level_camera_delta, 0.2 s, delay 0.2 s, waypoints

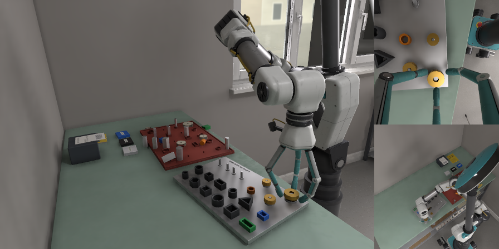R 264 423 577, 1 100 0, 100 -1 -2, 46, tips 0 -29 199, 26 15 200, -26 14 200. Base. Camera 1301, -2 34 94, 100 5 0

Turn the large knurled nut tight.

R500500500499375500499i500500500m501499500 B500499500
